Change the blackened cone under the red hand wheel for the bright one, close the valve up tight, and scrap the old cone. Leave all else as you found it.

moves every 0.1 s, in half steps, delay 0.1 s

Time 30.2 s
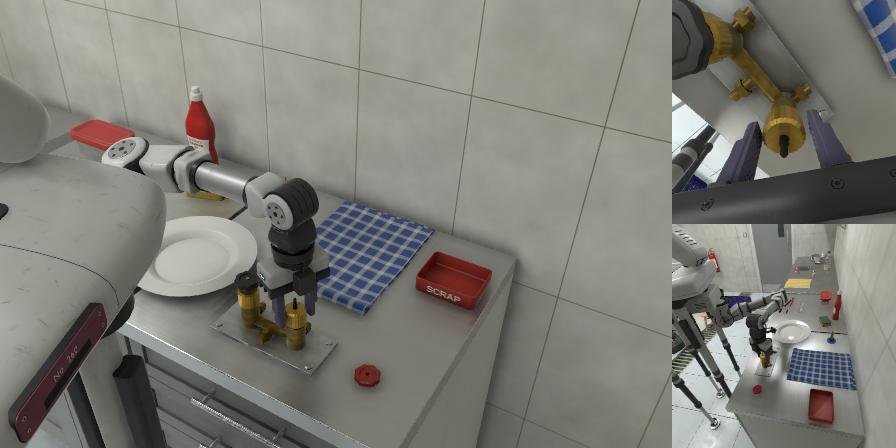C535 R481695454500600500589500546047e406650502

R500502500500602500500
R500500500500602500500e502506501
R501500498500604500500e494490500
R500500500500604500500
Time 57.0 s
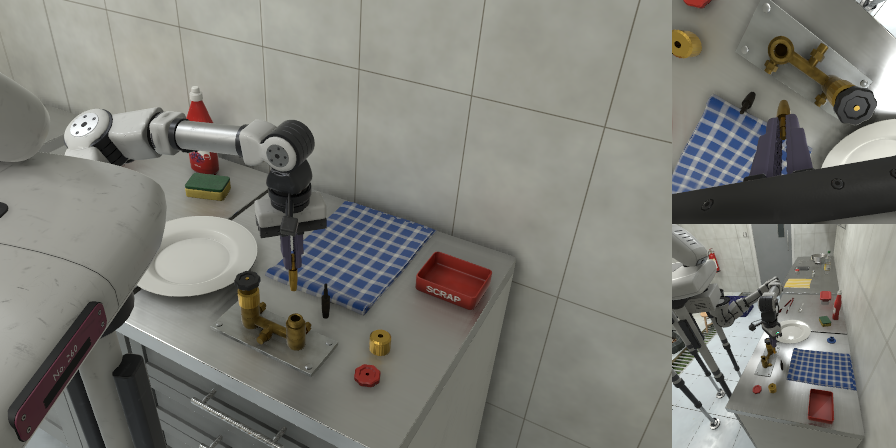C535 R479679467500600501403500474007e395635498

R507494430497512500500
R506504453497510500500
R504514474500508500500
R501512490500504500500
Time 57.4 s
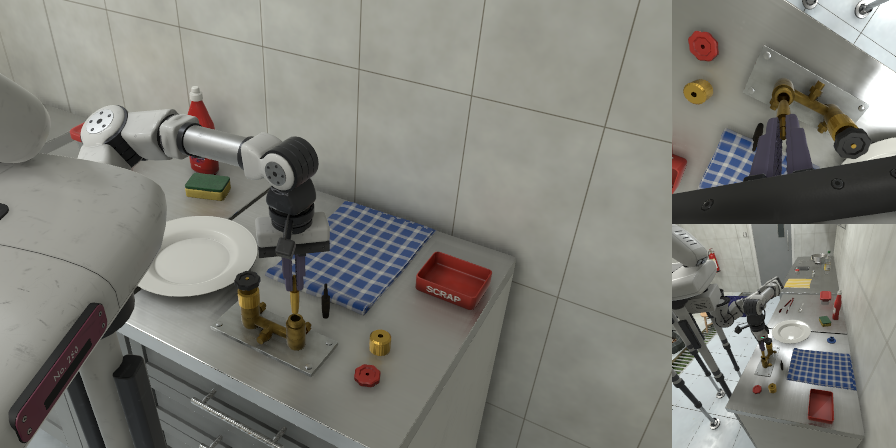C535 R481679454500600500401500483007e403633498

R500504497
hold
hold
R500514500
R500530500
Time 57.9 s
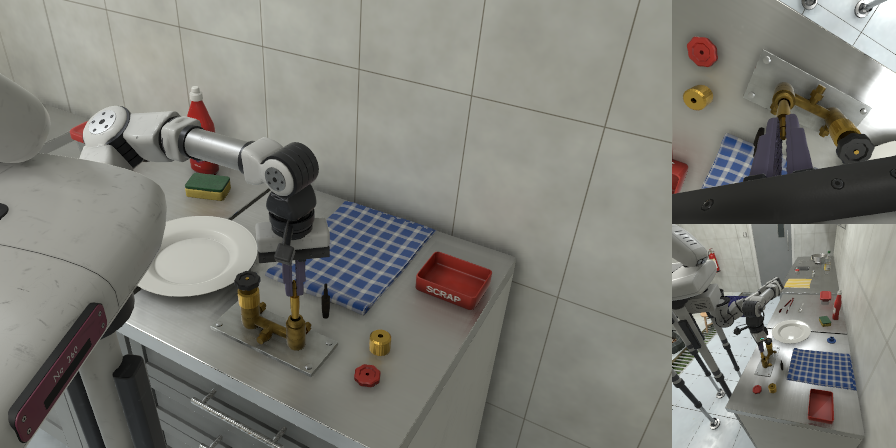C535 R481680453500600500401500484007e404633498

R500538500
R500548500
R502548501
R500528497
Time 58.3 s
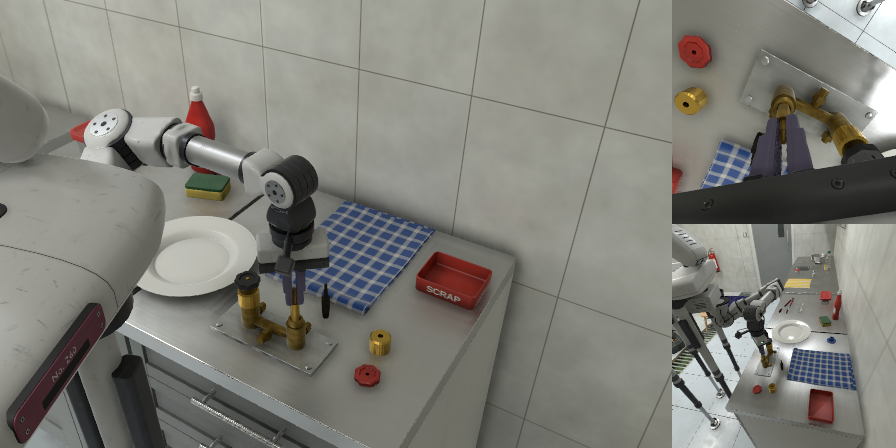C535 R481687454500600501401500484007e404635499

R500514497
R500510497498500499521
hold
hold
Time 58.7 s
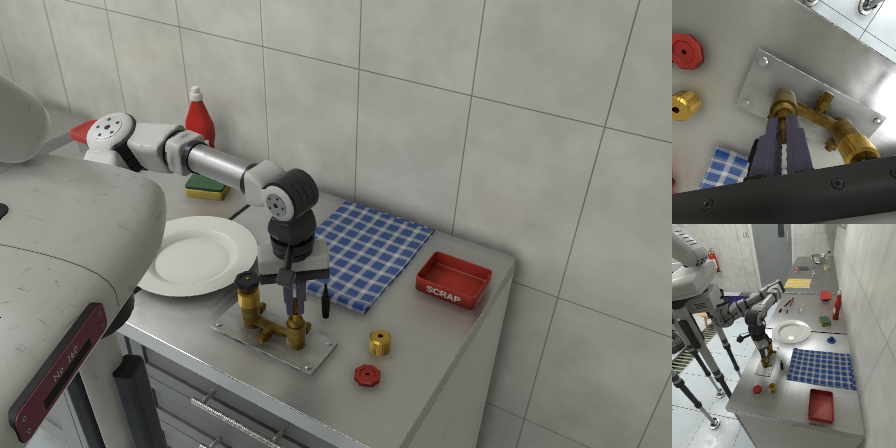C535 R481692454500600501401500484007e403637499

hold
hold
hold
hold
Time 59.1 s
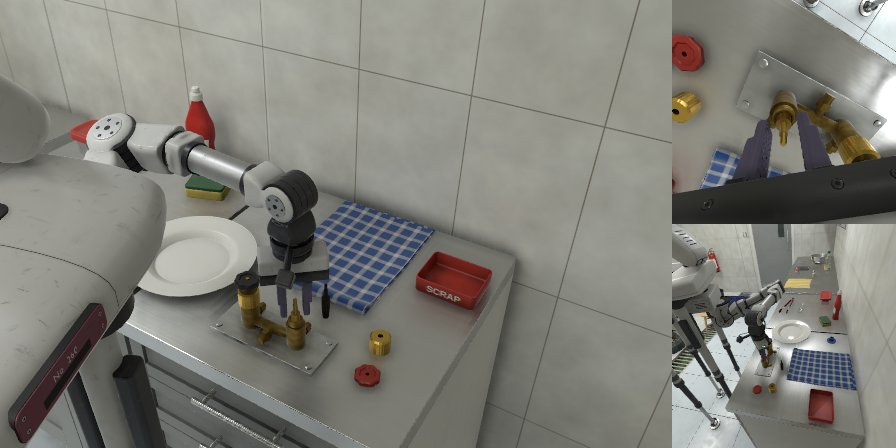C535 R481692453500600500401500484028e403637499

hold
R500476500
R500452500e502484494
R500438500e504480493
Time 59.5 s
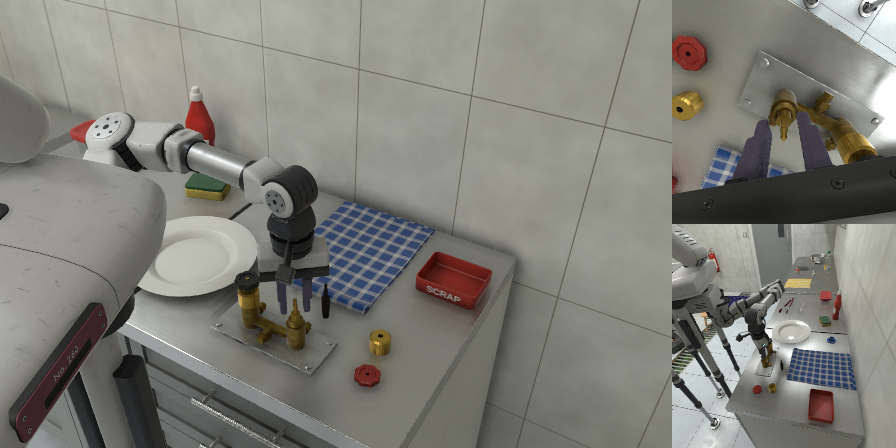C535 R481688453500600500401500484028e403637499

R506440500500500500503
R521460500
R538486501500500500509
R556516502
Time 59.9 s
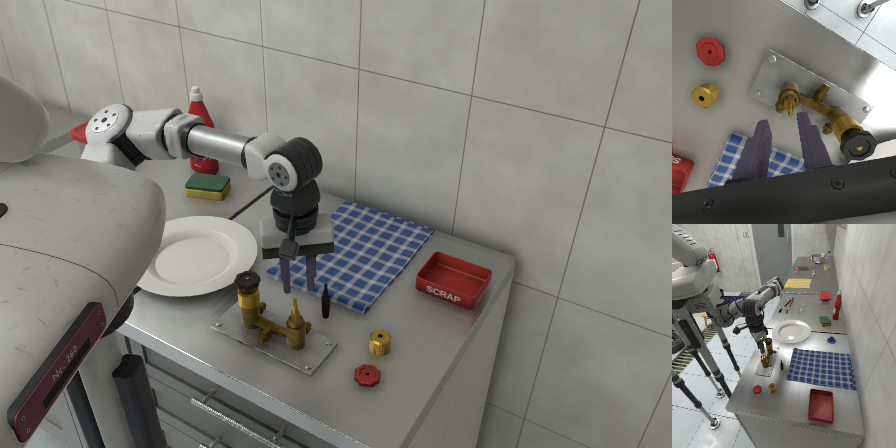C535 R484678453501600500401501484032e405632497

R570538501500500500505
R578552501e575522495
R582556502500500500506e575530495
R582556502
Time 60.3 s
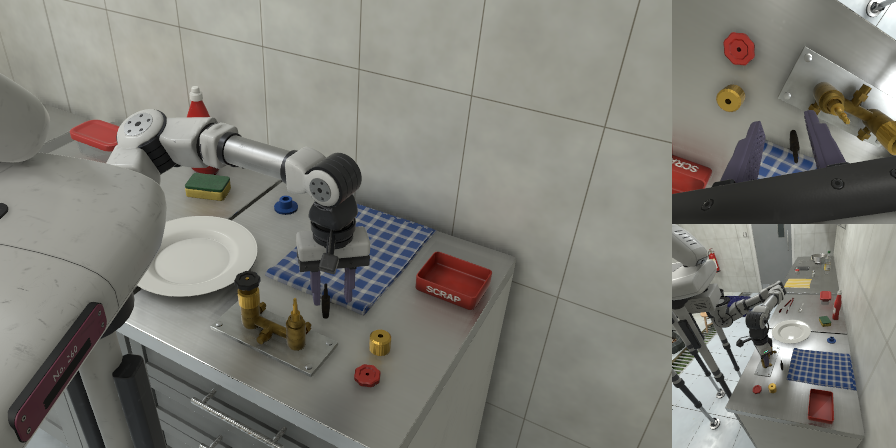C535 R499686454500600500401500484048e418634497

R578554501501500498504
R568548500
R555540500
R534536500
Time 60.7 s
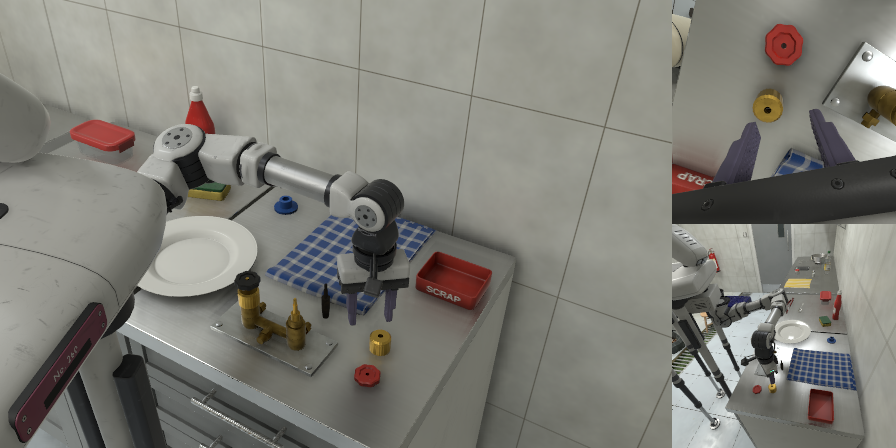C535 R514697454499600500401499484052e433639494

R517530501
R506518502
hold
hold
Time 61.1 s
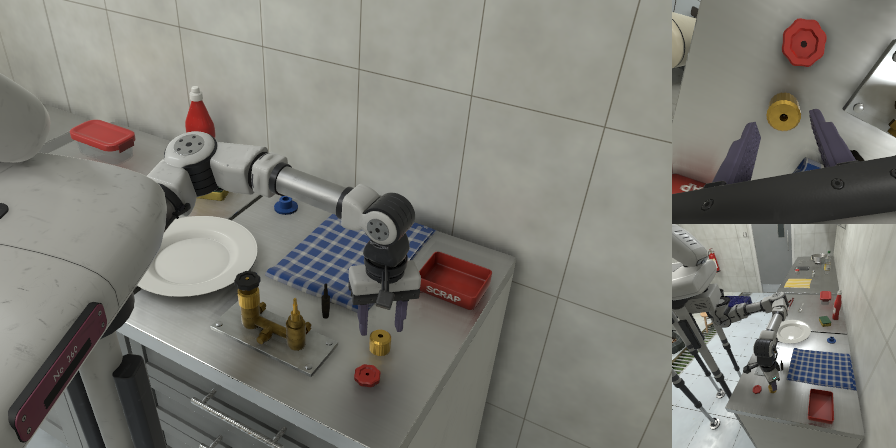C535 R517702454500600501401500484052e437642493

hold
R500522500
R500542500
R500548500
R500536500
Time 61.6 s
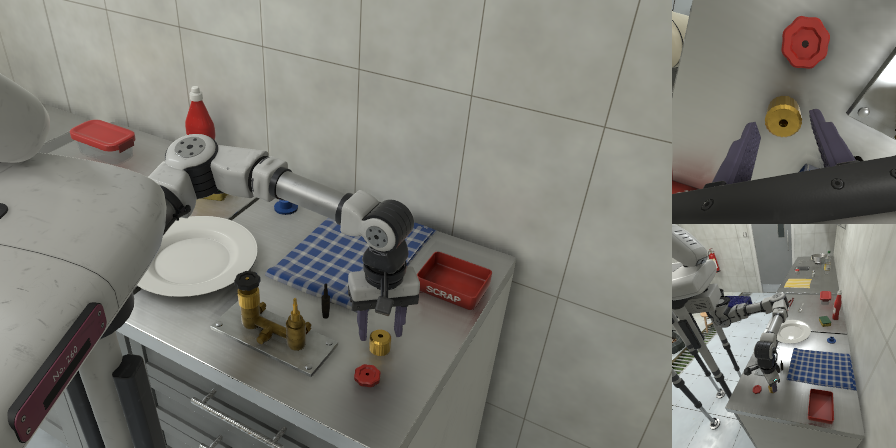C535 R517707454500600501401500484052e437644494

R500520500
hold
hold
R500500500498500499460
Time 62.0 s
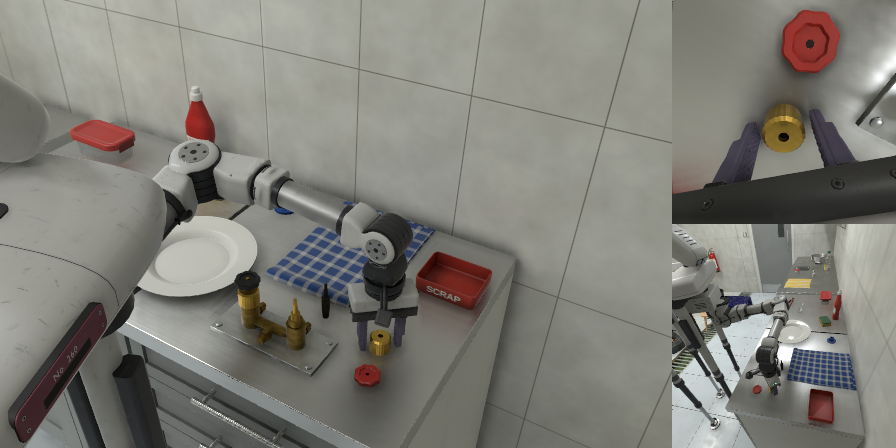C535 R517712454500600501401500484052e437647494

R500500500498500499460
R500500500500500500460
R500500500500500500460
R500500500500500500490
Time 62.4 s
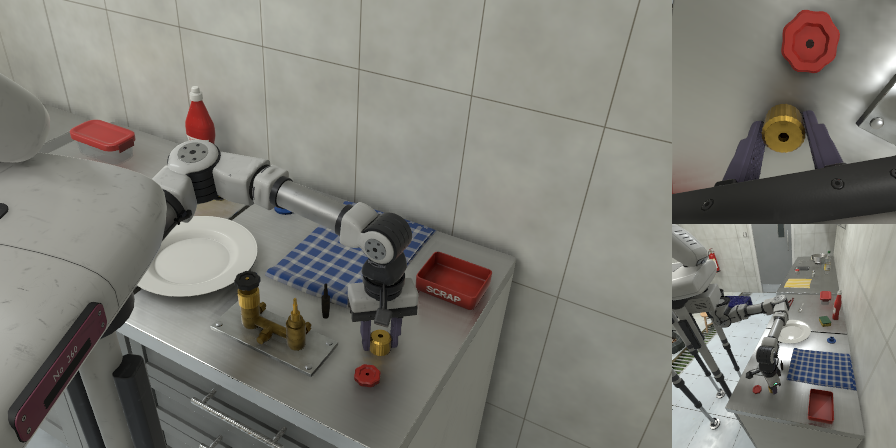C535 R517712454500600500401500484038e437647494

R500500500500500500490
R500500500500500500490
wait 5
R500476500
R498452499
R490434499
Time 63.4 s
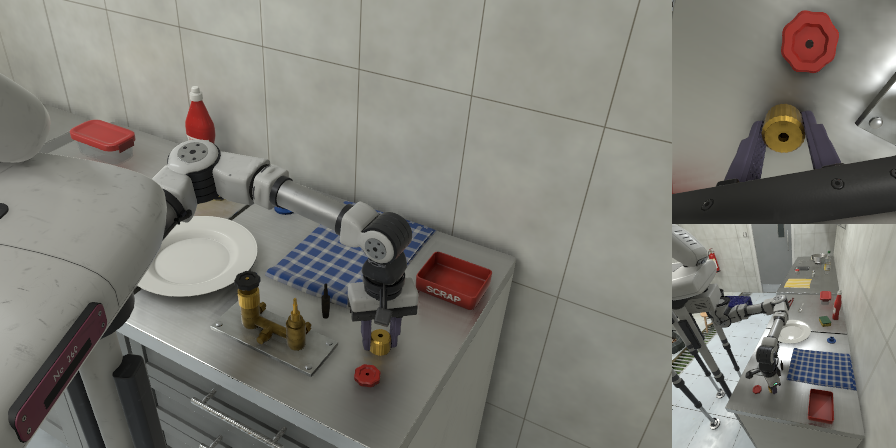C535 R517710454500600500401500484037e437646494

R479430500e482472500
R456432499
R433438498
R418446501
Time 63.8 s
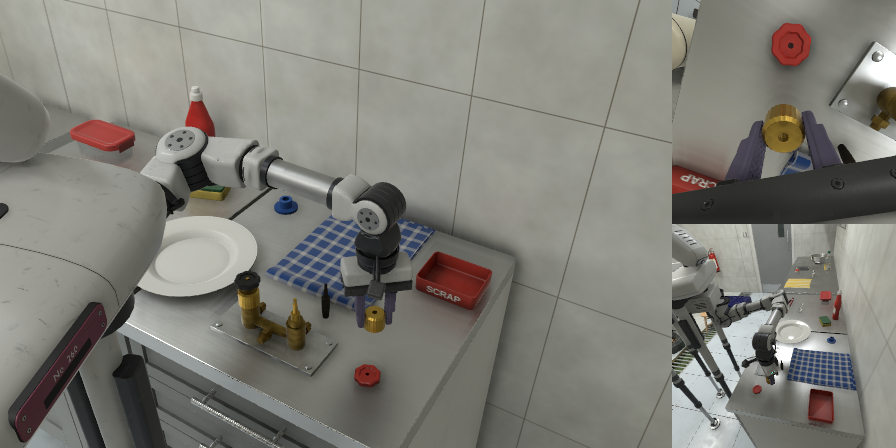C535 R513696454501600500401501484037e432640494

R411452500
R413458500500500503500
R416460500e430490509
R428464499e438494505
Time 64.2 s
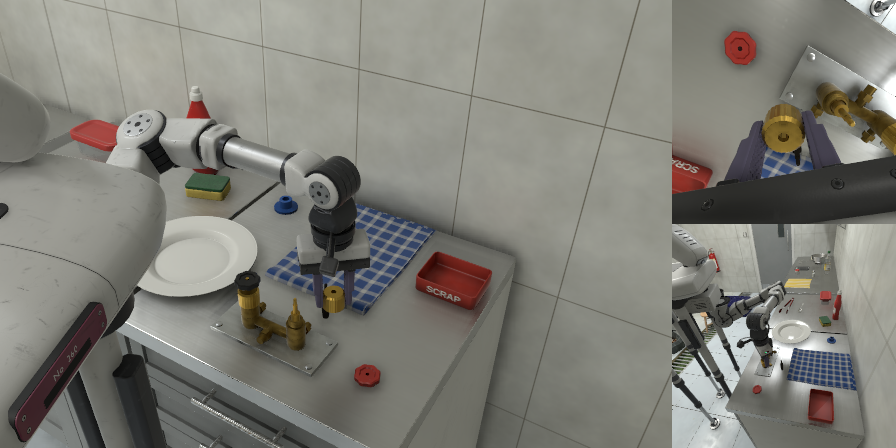C535 R495685454501600500401501484037e416634497

R439472501
R460490500
R477506499
R490508499
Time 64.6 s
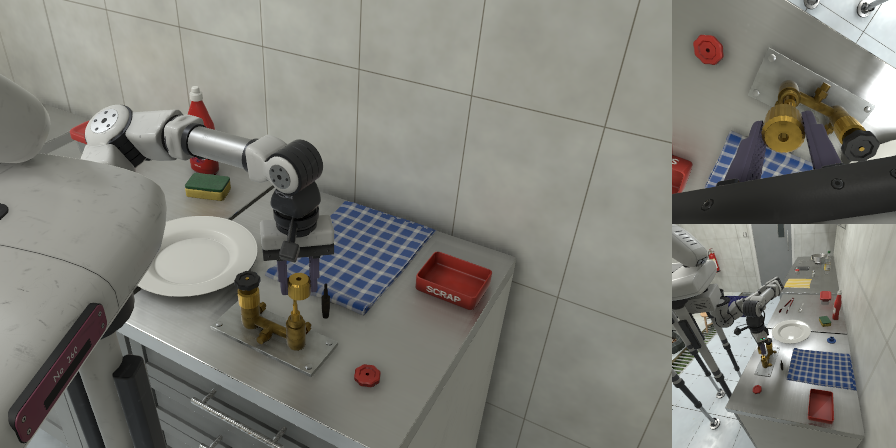C535 R482680454500600500401500484037e404633498

hold
R500500500
hold
R500502500
R500514500
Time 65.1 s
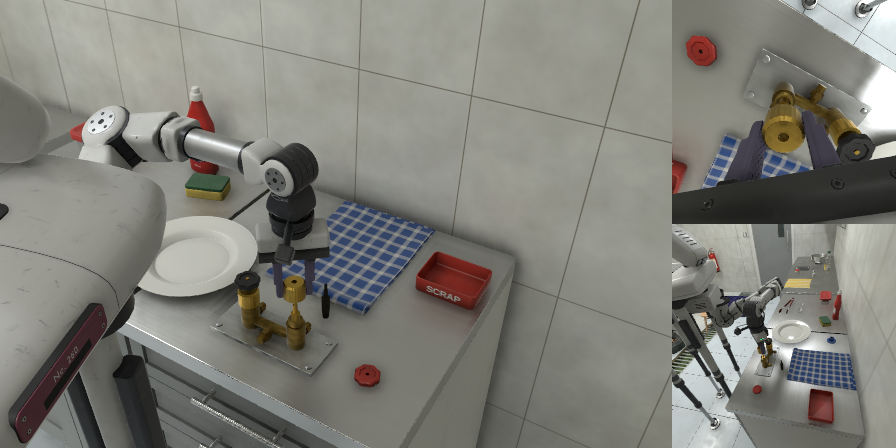C535 R481681454500600500401500484037e403633498

R502530501
R502538501
R500538500
R500532500
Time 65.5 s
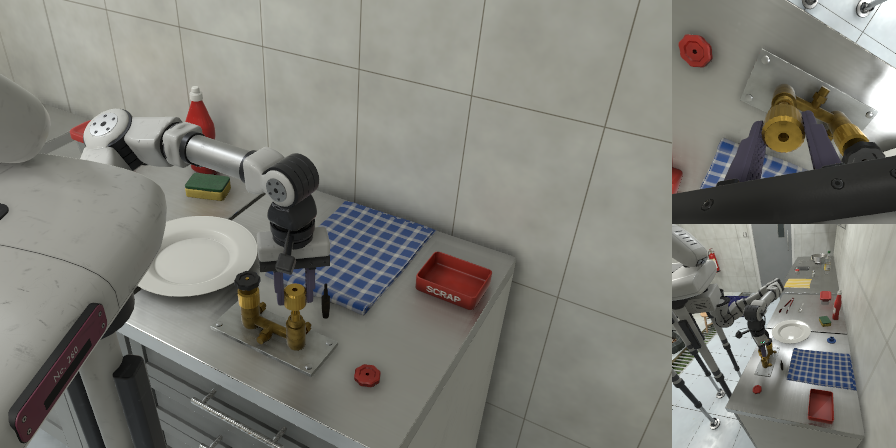C535 R481686454500600500401500484037e403635499

R500526500
R499520502
R500514500
R500506500
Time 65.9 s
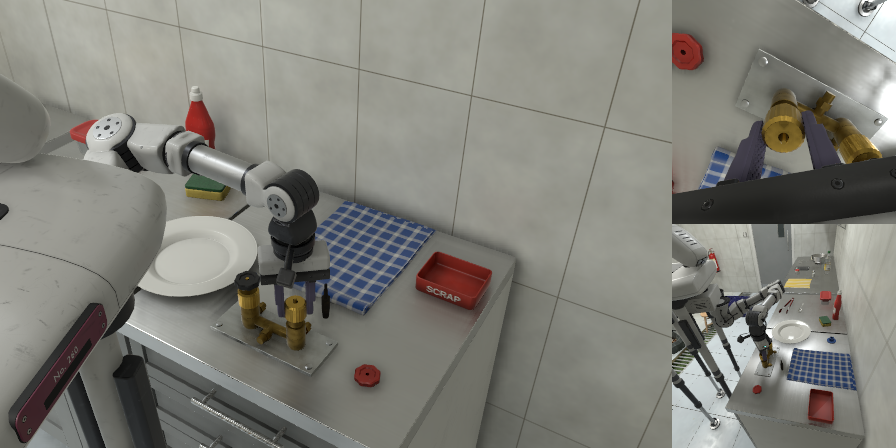C535 R481692454500600500401500484037e403637499

R500502500
hold
hold
R498504499
R500508497
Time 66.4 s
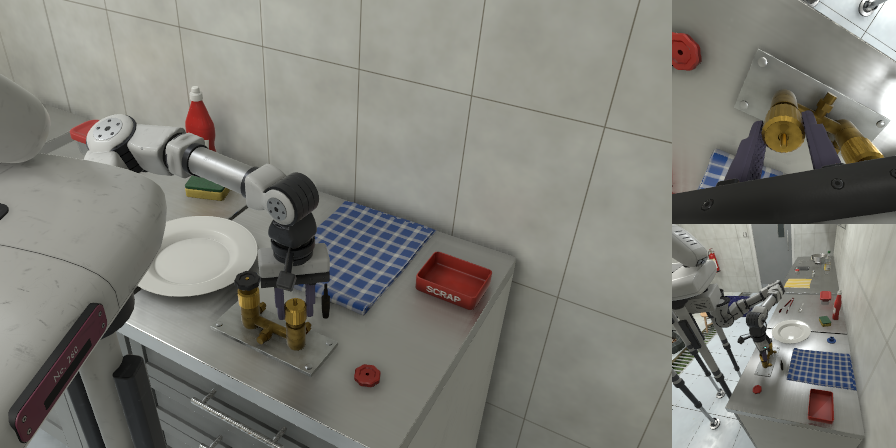C535 R481693454500600500401500484037e403638499

R500508497e505512504
R500506497500504500500e503514505
R500504497500528500500e503514505
R500504497500556500500
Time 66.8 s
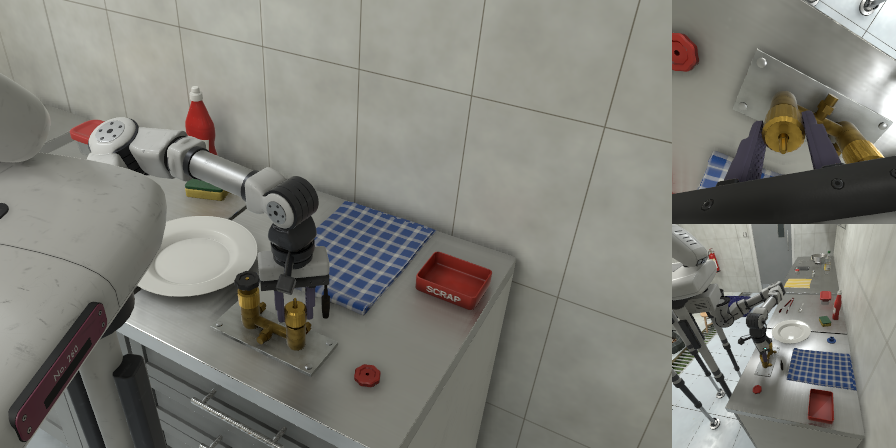C535 R481695454500600500401500485037e404640500

R498504499500582500500
R498504499500602500500
R498504499500610500500e511546509
R498504499500612500500
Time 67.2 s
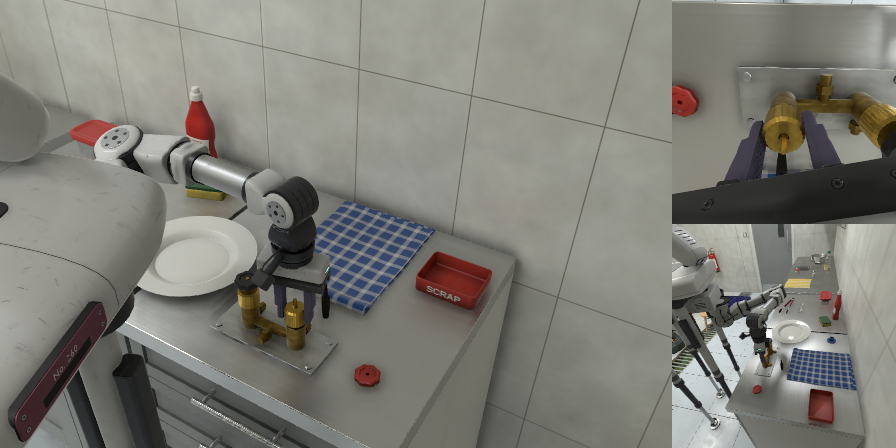C535 R481695454500600500408500539037e405645501

R498504499500612500500e506520502
R498504499500614500500e500502500
R498504499500614500500
R497504500500612500500e498498499
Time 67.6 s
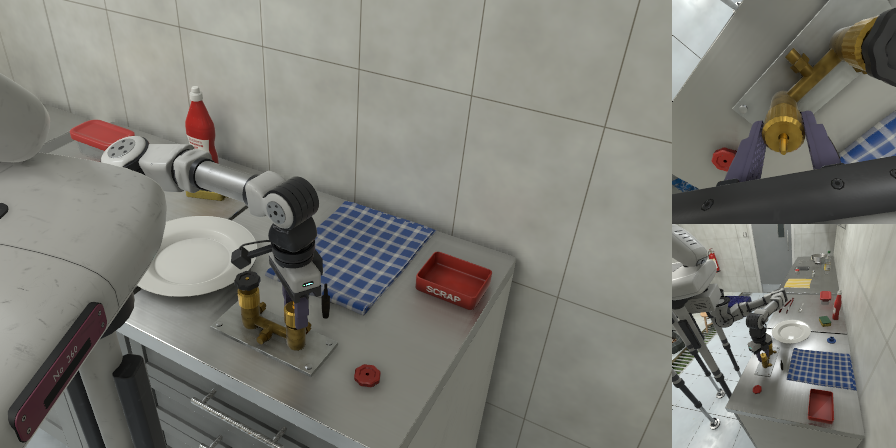C535 R481695454500600500466500594037e406650502

R497504500500612500500e498498499
R497504500500612500500
R497504500500612500500e497500500
R497504500500612500500
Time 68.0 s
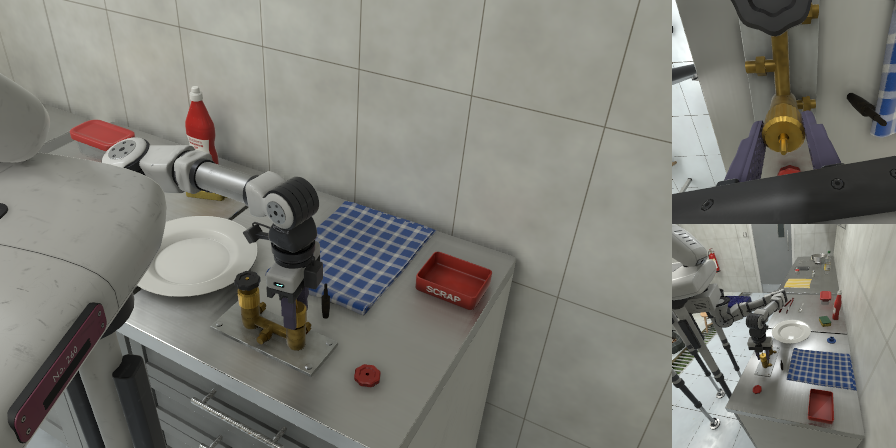C535 R481695453500600500546500589037e407651503

R499504502500612500500e499506502
R499504502500612500500e496492499
R499504502501612498500
R499504502501612498500e497502500
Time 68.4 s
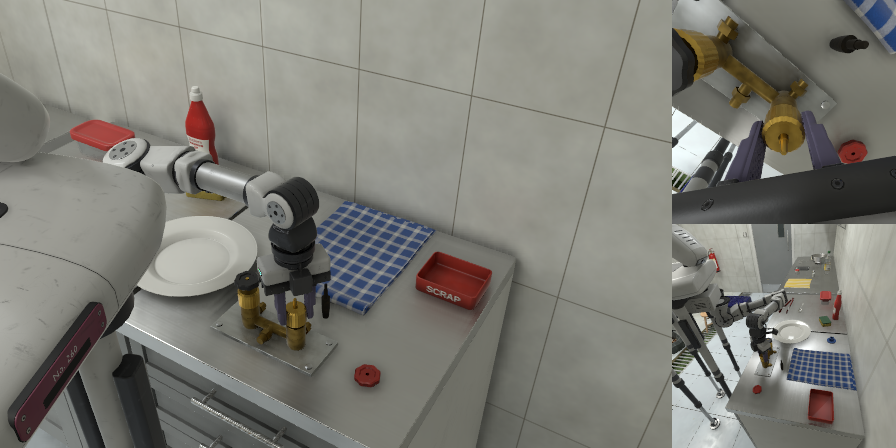C535 R481695453500600500596500527037e406650502

R499504502500612500500e497498500
R500504503500612500500
R500504503500614500500e497498500
R500504503500612500500e494494500
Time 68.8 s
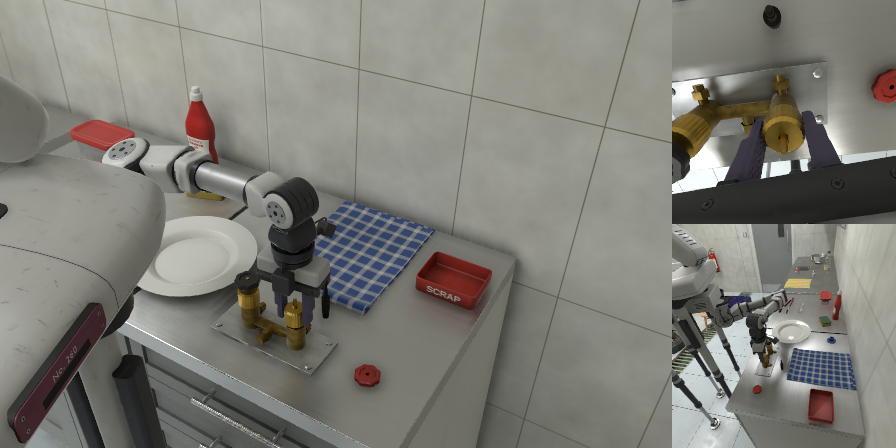C535 R481695453500600500586500448037e407651503

R502504501501612498500e499506502
R502504501498612499500e497500500
R502504501498612499500
R502504501500604500510
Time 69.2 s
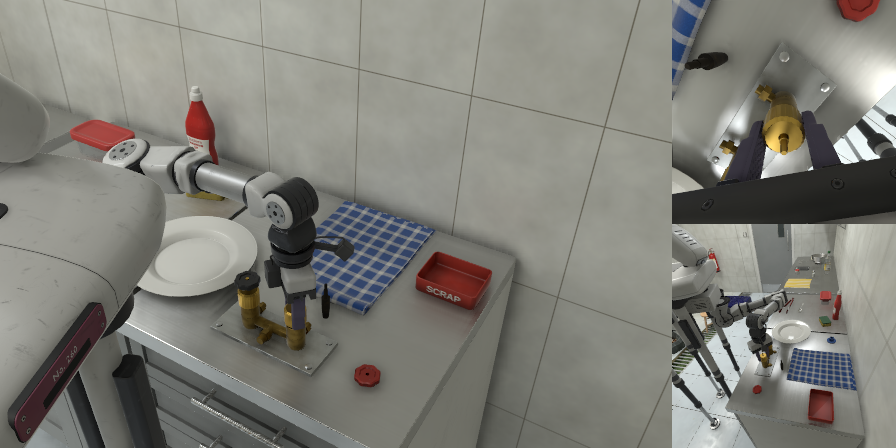C535 R480695454500600500520500402037e406650502

R502504501500566500500
R500504500498520499500
R500504500498484499500
R500502500500460500500
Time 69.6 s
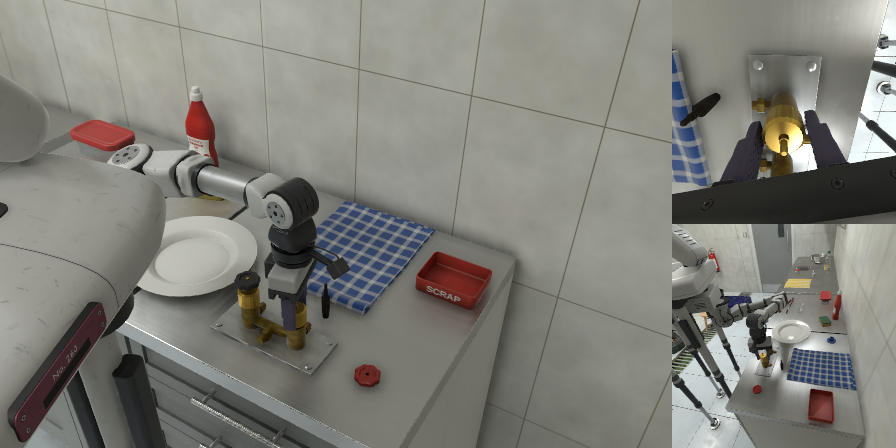C535 R480696454500600500472500404047e407654503

R500500500500430500500
R500498500500404500500
R500498500500392500500
R500500500500390500500
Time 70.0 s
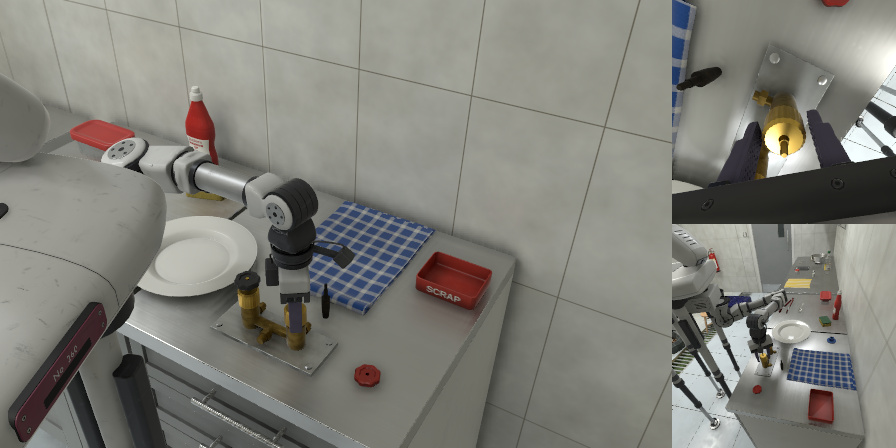C535 R480696454500600500520500402047e406649502

R500500500500388500500e488454490
R502500501500388500500
R500500500499388502500
R501500498498388499500
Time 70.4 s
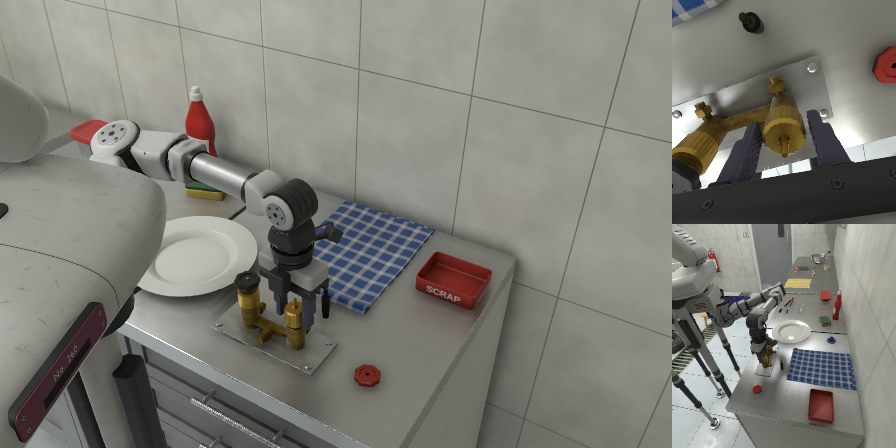C535 R480696454500600500586500448047e404640500

R500500500500390500500e495486496
R500500500500390500500e498494499
R502500501500388500500e500506503
R500500500500388500500e500500500
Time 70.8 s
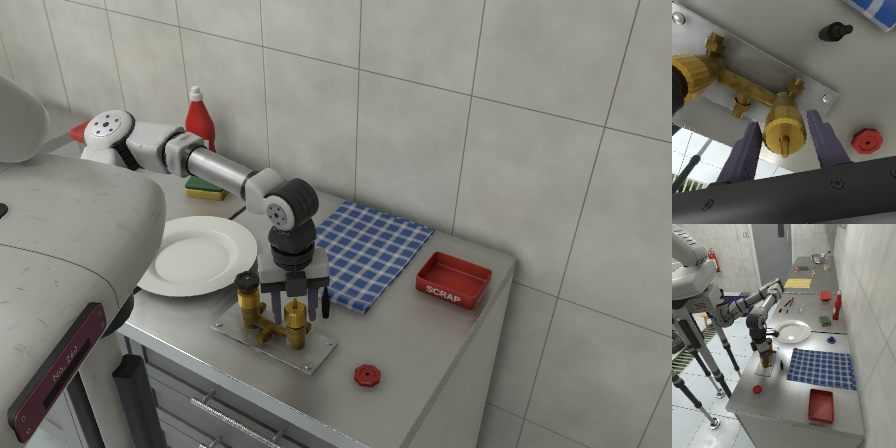C535 R481696454500600500596500527047e403635499

R500500500500390500500e499510504
R500500500500390500500e500500500
R501500498500388500500e500500500
R500500500500388500500e498496499
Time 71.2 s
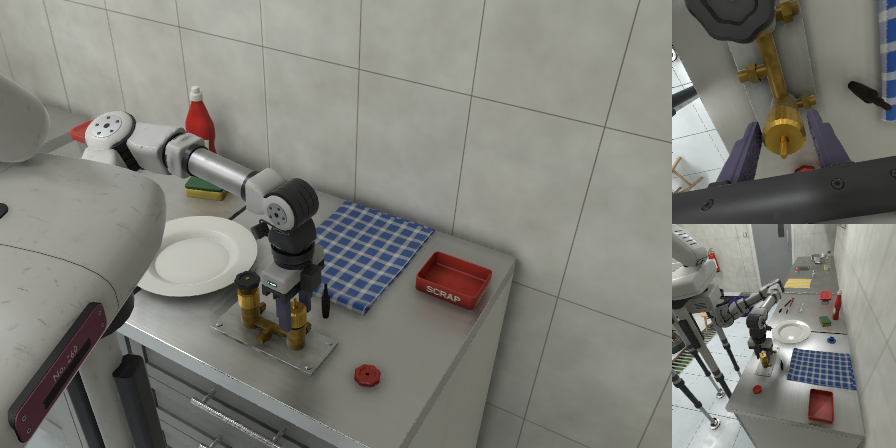C535 R481696454500600500545500589047e403636499

R500500500500388500500e497504503
R500500500500388500500e499502502
R500500500500388500500e498494499
R500500500500388500500e500500500
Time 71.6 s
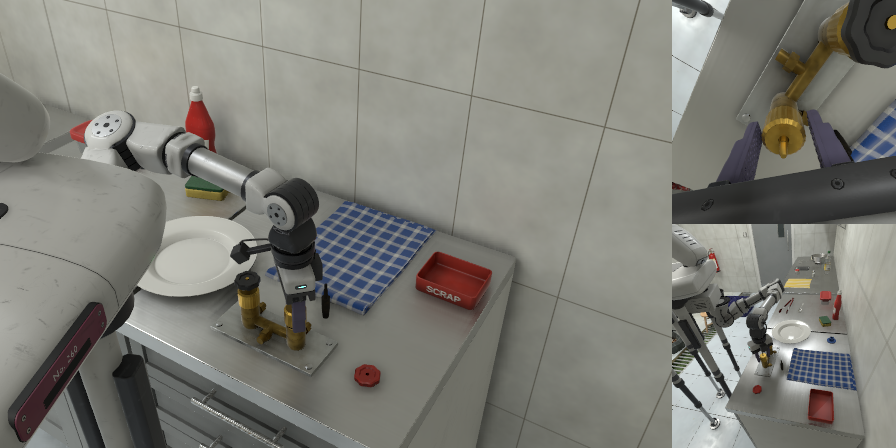C535 R481696454500600500464500593047e403636499

R500500500500390500500e498498499
R500500500500390500500e502506501
R500500500500388500500e500500500
R500500500500394500460e503508503
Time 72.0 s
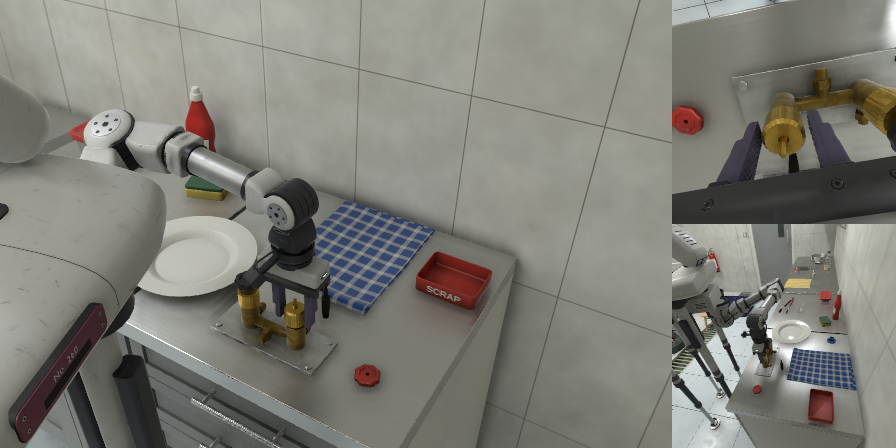C535 R481696454500600500407500538047e403636499

R500500500500426500460
R500500500500462500460
hold
R500500500500496500462
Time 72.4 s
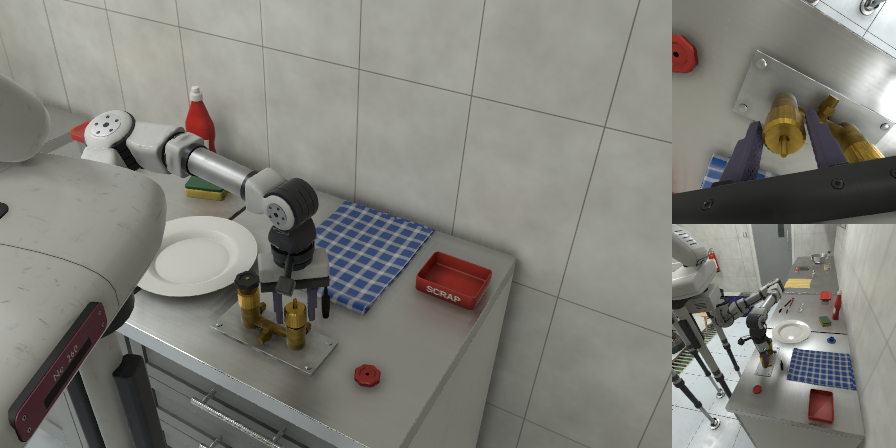C535 R481696454500600500401500483038e403635499

hold
hold
hold
hold
R500500500500528500500
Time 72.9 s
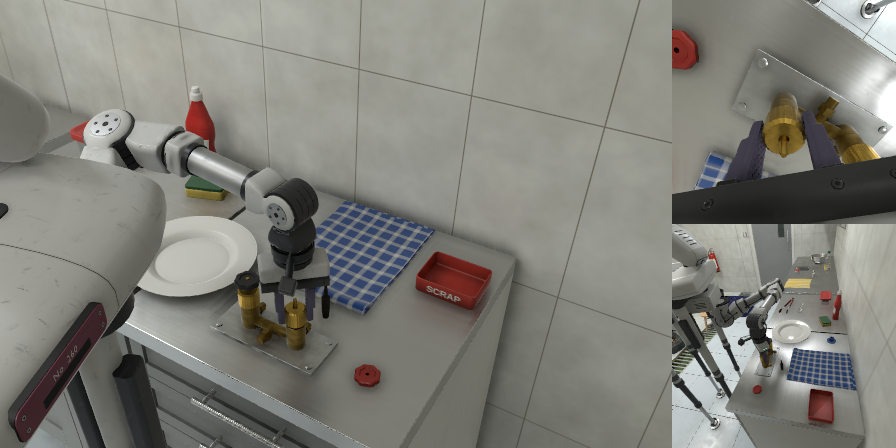C535 R481696454500600500402500481037e403635499

R500502500500558500500e505528510
R500502500500584500500
R500502500500602500500
R500502500500612500500e511548512
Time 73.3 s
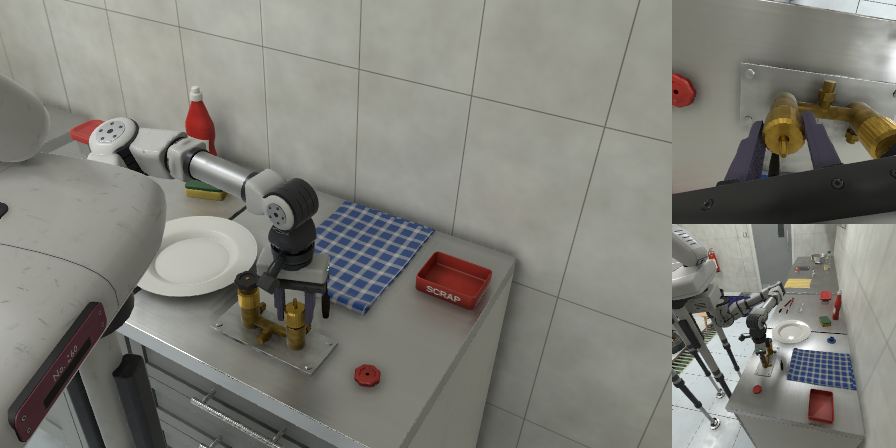C535 R481696454500600500404500527037e404640500

R500502500500612500500
R500502500500612500500
R500502500500612500500
R500502500500612500500e502506501
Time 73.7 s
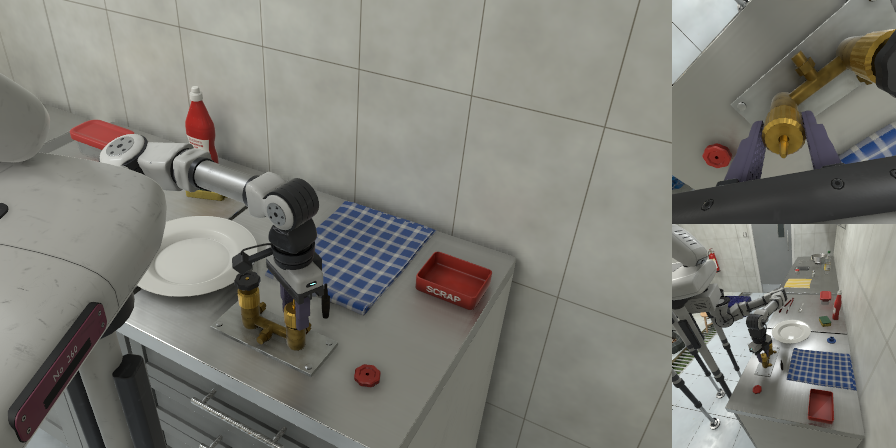C535 R481696454500600500456500590037e406648502

R500502500500612500500
R500502500500610500500
R500502500500612500500e497496500
R500502500501612498500
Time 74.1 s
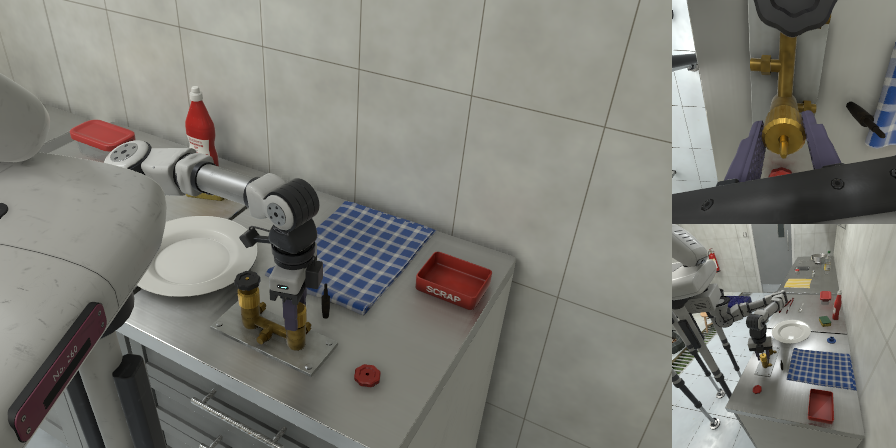C535 R481696454500600500535500594037e407652503

R500502500500612500500e499504502
R499502502500612500500e494496500
R500502500500612500500
R500502500500610500500e500500500
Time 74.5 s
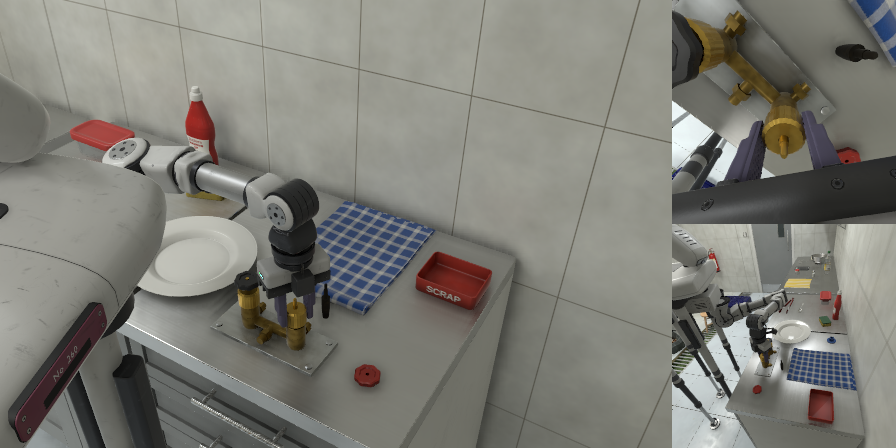C535 R481696454500600500593500537037e407651502

R500502500498610499500e496494499
R500502500498612499500
R500502500500612500500e497496500
R500502500498612499500
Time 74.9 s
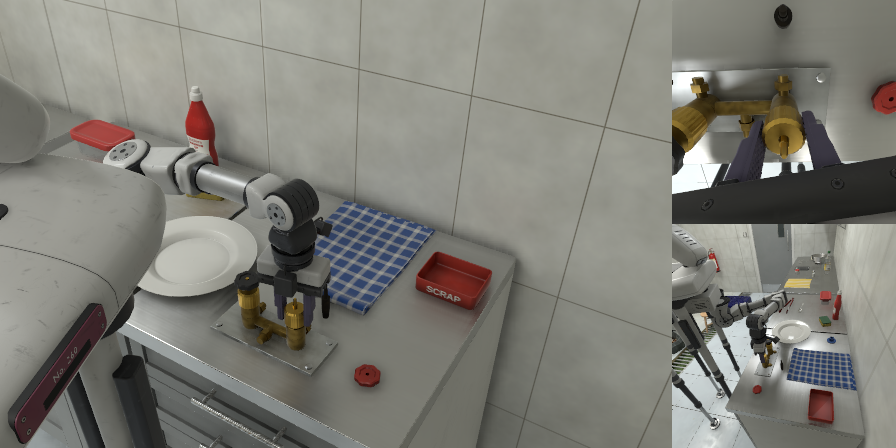C535 R481696454500600500590500457037e407651503

R500502500498612499500e499508502
R500502500498612499500e496494499
R500502500498612499500
R500502500498612499500
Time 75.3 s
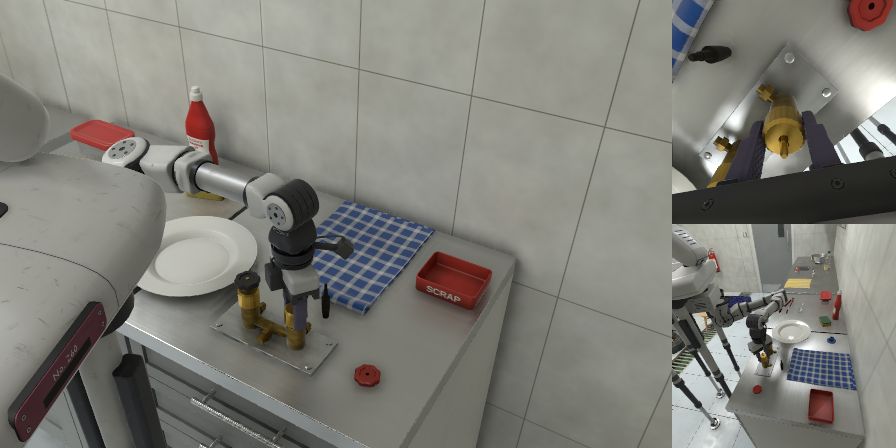C535 R481696454500600500530500404037e406650502

R500500500498604499510
R500500500500564500500
R500500500498518499500
R500500500498484499500
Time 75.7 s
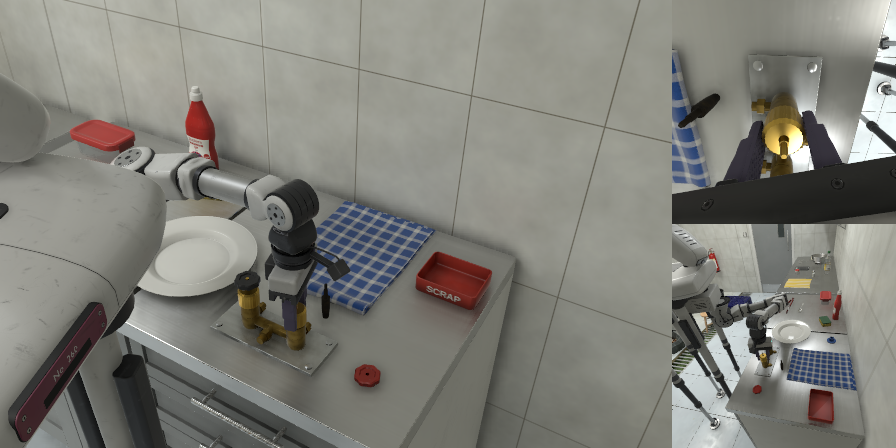C535 R481696454500600500471500404045e408655503

R500500500500460500500
R500500500500430500500
R500500500500404500500
R500500500500390500500
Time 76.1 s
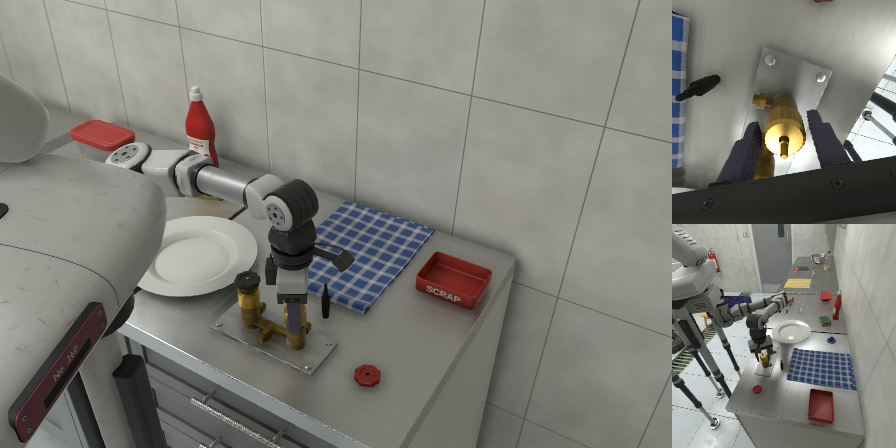C535 R481696454500600500510500400047e407653503

R500500500500388500500
R500500500500388500500
R500500500498390499500
R500500500498390499500
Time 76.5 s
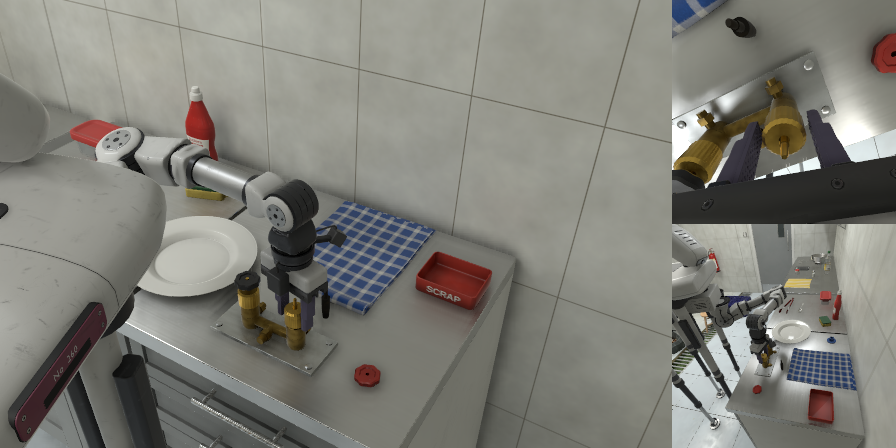C535 R481696454500600501580500440047e405645501

R500500500499388502500
R501500498499388502500
R500500500500388500500e494482495
R500500500500388500500e497492497
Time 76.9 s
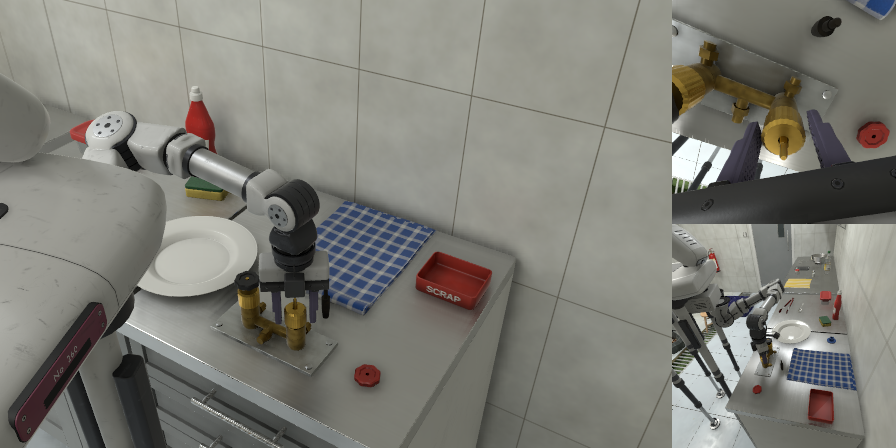C535 R481696454500600500598500518047e403636499

R500500500500390500500e500508503
R500500500500390500500e496500502
R500500500500388500500e496500502
R500500500500388500500e498496499
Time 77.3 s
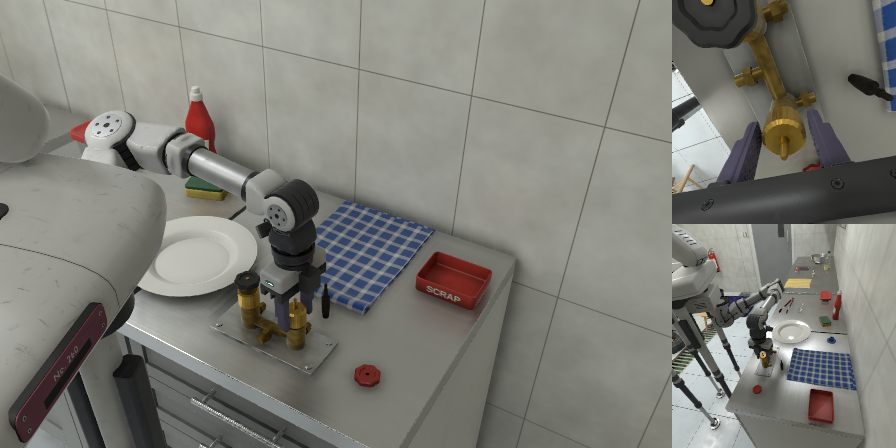C535 R481696454500600500554500584047e403636499

R501500498500388500500e500506503
R500500500500388500500e503502500
R500500500500390500500e500492497
R500500500500390500500e500500500
